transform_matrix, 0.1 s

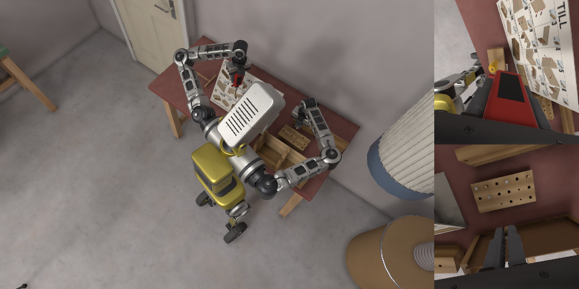R 481 -38 220, 1 0 -100, 23 -97 0, 6. L 326 308 400, -2 2 -100, 96 -29 -2, 42. Base. Camera -313 -388 1580, 25 35 -90, 79 -61 -2
right matrix: 0.974 0.228 0.009 0.481 0.228 -0.974 0.001 -0.038 0.009 0.001 -1.000 0.220; gripper: 0.006
left matrix: 0.289 0.957 -0.017 0.326 0.957 -0.289 0.016 0.308 0.011 -0.021 -1.000 0.400; gripper: 0.042
base: 0.000 0.000 0.000

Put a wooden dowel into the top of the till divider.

right matrix: 0.974 0.228 0.000 0.434 0.228 -0.974 0.002 -0.059 0.000 -0.002 -1.000 0.245; gripper: 0.000
left matrix: 0.289 0.957 -0.016 0.325 0.957 -0.289 0.017 0.307 0.012 -0.021 -1.000 0.401; gripper: 0.032
